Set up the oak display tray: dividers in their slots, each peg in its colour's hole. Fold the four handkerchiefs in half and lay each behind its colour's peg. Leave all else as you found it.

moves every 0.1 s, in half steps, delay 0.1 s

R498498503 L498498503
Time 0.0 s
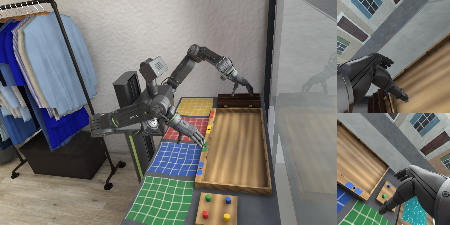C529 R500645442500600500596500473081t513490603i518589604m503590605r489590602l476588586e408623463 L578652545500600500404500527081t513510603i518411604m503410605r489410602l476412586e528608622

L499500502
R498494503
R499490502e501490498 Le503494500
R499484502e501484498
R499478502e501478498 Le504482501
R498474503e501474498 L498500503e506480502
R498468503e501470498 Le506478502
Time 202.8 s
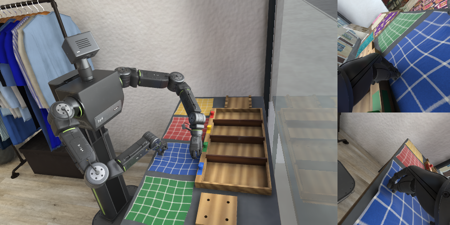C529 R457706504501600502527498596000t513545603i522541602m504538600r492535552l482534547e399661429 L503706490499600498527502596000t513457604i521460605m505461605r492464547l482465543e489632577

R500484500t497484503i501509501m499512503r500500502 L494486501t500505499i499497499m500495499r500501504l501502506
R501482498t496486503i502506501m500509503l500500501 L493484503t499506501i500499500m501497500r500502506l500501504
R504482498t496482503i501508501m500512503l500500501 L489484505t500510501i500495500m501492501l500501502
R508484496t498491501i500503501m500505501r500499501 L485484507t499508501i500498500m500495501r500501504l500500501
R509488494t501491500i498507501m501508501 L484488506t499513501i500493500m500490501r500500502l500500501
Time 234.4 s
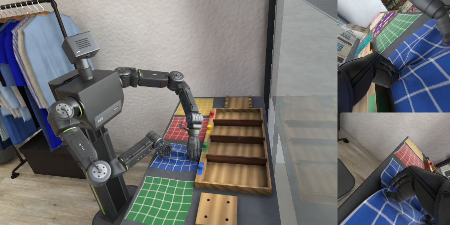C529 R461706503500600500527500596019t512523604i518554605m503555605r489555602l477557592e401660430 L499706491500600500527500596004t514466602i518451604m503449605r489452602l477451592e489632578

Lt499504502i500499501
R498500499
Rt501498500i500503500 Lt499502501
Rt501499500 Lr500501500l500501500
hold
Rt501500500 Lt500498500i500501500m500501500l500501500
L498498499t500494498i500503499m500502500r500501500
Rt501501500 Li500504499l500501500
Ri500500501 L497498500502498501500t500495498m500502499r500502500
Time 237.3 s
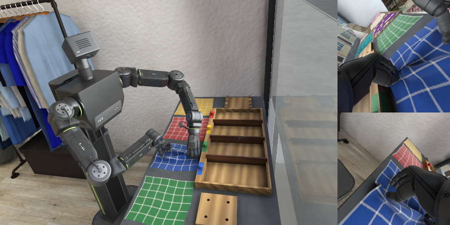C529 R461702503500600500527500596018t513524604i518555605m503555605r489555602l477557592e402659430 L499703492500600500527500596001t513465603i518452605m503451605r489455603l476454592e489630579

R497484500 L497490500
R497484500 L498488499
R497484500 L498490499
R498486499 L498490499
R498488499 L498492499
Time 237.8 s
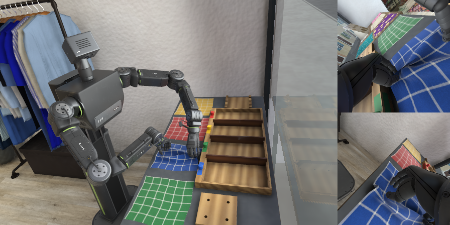C529 R461699503500600500527500596018t513524604i518555605m503555605r489555602l477557592e403658429 L500701492500600500527500596001t513465603i517452605m503451604r489455603l476454592e489630579

R498490499 L497492500
hold
L497496500
hold
R497498500
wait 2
R495498496t500497500i500503500m500503500r500503500l500503500
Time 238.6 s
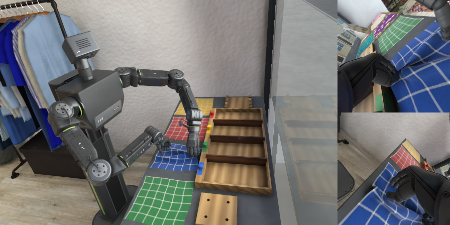C529 R461698503500600500527500596018t513524604i518555605m503555605r489555602l477557592e403658429 L500701492500600500527500596001t513465603i517452605m503451604r489455603l476454592e489629580

R492500494503500500500
R490500490506500499500t500493500i500507500m500507500r500507500l500507500
R487500488507500497500t500498500i500502500m500502500r500503500l500502500
R487500488507500497500t500494500i500506500m500506500r500507500l500506500
R485500489507500497500t500498500i500502500m500502500r500502500l500502500
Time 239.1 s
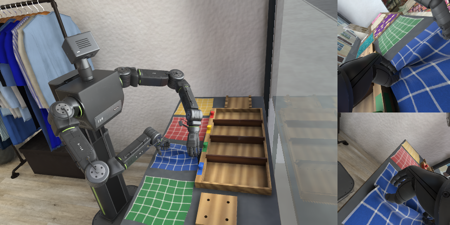C529 R459698501501600503527497596030t513518605i518561605m503561605r489562602l477563592e400658427 L499701492500600500527500596001t513465603i517452605m503451604r489455603l476454592e489629580

R487502488508500499500t500493500i500507500m500507500r500507500l500507500
R487502488508498499500t500498500i500502500m500502500r500501500l500502500
R488502489510500497500t500493500i500506500m500506500r500506500l500506500
R490502490510500497500t500498500i500502500m500502500r500501500l500501500
R492502494t500493500i500507500m500506500r500507500l500506500
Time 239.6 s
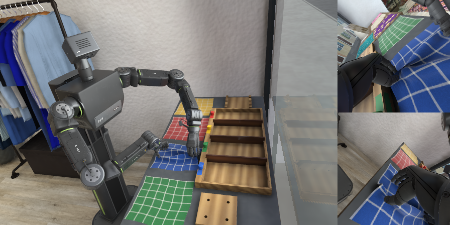C529 R457698499503600509527491596044t512511605i518568605m503568605r489568602l476570592e396659425 L499701492500600500527500596001t513465603i517452605m503451604r489455603l476454592e489629580

R495504496506500499500t500498500i500502500m500502500r500502500l501501500
R496506499t500493500i500506500m500506500r500507500l501503499
R497508500t500498500i500502500m500502500r500502500
R497510500501500498500t500493500i500507500m500507500r500507500l500507498
R497512500t500497500i500503500m500503500r500502500l500502500
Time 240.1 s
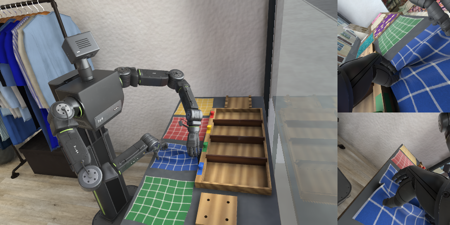C529 R457700499503599512527488596057t512505605i518574606m503574605r489575603l477576591e394660424 L500701492500600500527500596001t513465603i517452605m503451604r489455603l476454592e489629580

R497512500t500493500i500507500m500507500r500507500l500504499
R497510500t500489499i500509500m500511500r500510500l500509496
Rt500488498i500511498m500512500r500512499l499510495
Rr500508499
hold
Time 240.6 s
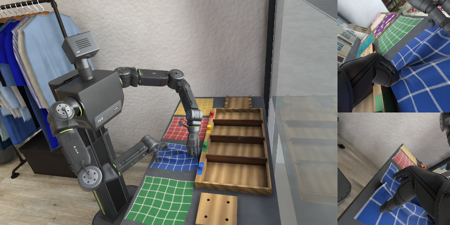C529 R457702499503599512527488596081t512491603i518586605m503588605r489589602l477585587e394661425 L499701492500600500527500596001t513465603i517452605m503451604r489455603l476454592e489629580

R498500499
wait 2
R497502500
hold
R497506500
R497506500l500502499
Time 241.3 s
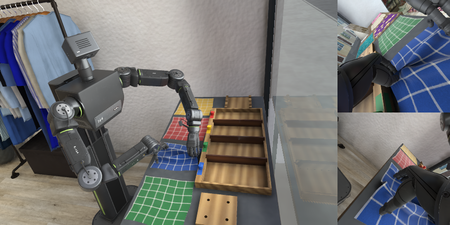C529 R457702499503599512527488596081t512489603i518585605m503589605r489590602l476586587e393661425 L499701492500600500527500596001t513465603i517452605m503451604r489455603l476454592e489629580

R498508499
R498508499l500502499
R497510500
R497510500
R497508500
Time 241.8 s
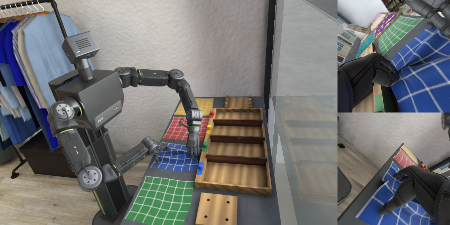C529 R457704499503599512527488596081t512489603i518586605m503589605r489590602l476588586e393662425 L499701492500600500527500596001t513465603i517452605m503451604r489455603l476454592e489629580

R500506500
hold
R497502500
hold
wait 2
Rt501501500
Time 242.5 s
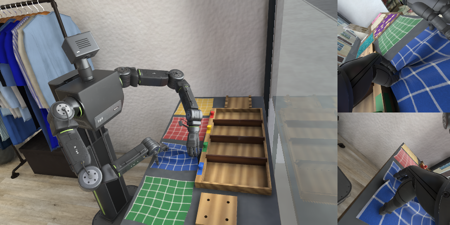C529 R457705499503599511527488596081t512489603i518586605m503589605r489590602l476588586e393662426 L499701492500600500527500596001t513465603i517452605m503451604r489455603l476454592e489629579

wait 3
Rt501502500
Rt501503501
hold
Rt501505501
R498500499t502506501
R500500497t502505501
R501500496t502503501
R499502494
R499502492
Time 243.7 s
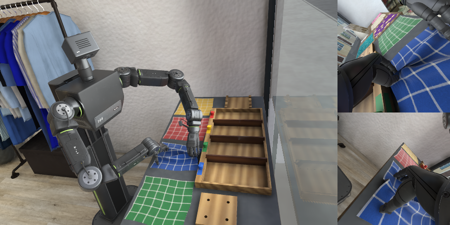C529 R457705498503599511527488596081t514492603i518587605m503589605r489590602l476588586e393662425 L499701492500600500527500596001t513465603i517452605m503451604r489455603l476454592e489629580

R499502492t500501500
R498502489
R498502489
R499502487
R499502487t498498500
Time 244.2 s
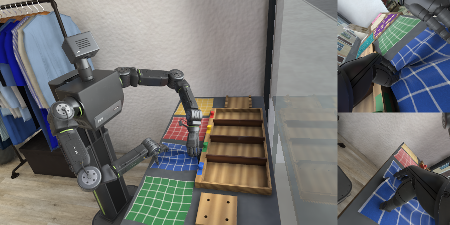C529 R457705497503599511527488596078t515497604i518587605m503589605r489590602l476588586e392661425 L499701492500600500527500596001t513465603i517452605m503451604r489455603l476454592e489629579

R499502484
R499504484t497496499
R499504484t496495499
R499504484
R499504484t495493498
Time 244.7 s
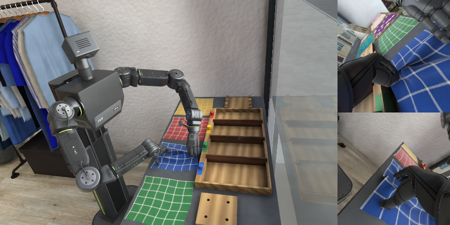C529 R457705494503599511527488596075t516501605i518587605m503589605r489590602l476588586e392661424 L499701492500600500527500596001t513465603i517452605m503451604r489455603l476454592e489629579

R499504484
R501504486
R501502486t495493499
R499502487
R499502487
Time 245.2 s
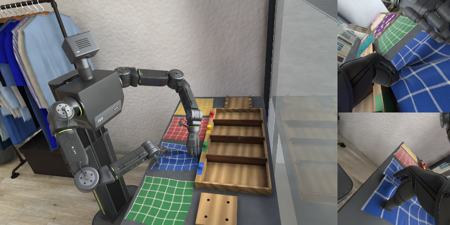C529 R457705492503599511527488595076t514500604i518587605m503589605r489590602l476588586e391660423 L499701492500600500527500596001t513465603i517452605m503451604r489455603l476454592e489629579

R498502489
R500502490
R499502492
Rt498495499
Rt498495499
